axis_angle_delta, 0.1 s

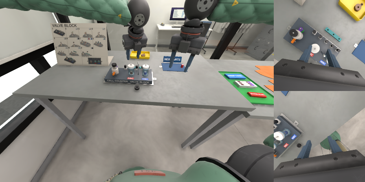R 476 -266 1022, 0 0 -100, -70 -71 0, 56. L 653 -85 1008, 37 6 -93, 18 -98 0, 49. Camera 141 -18 1228, 71 -12 -69, -17 -99 0

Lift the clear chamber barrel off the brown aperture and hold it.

right position: 0.0 0.0 0.0; rotation: -0.99 0.08 0.14 0.1
left position: -3.1 1.8 -1.1; rotation: 0.01 -0.31 -0.95 13.5
